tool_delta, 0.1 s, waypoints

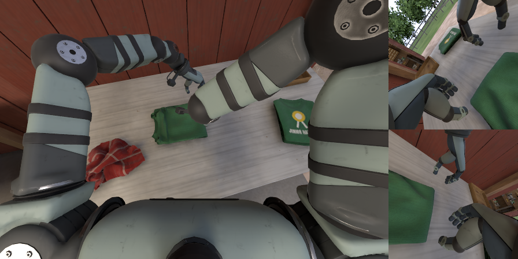R 56 487 302, -4 100 -5, 41 7 91, 36, tips 13 15 104, 18 63 105, 3 64 105, -11 64 102. L -1 495 452, -7 100 0, -99 -7 -12, 36, tips 12 -15 105, 18 -63 106, 3 -63 105, -11 -65 102. Base. Head 0 62. Camera 1412, 0 88 47, 100 0 0

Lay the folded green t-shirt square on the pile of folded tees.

R509497511502502524501t500500500i500500500m500500500r500500500 L502490514497499505499t500500500i500500500m500500500r500500500 B500499500 E498500
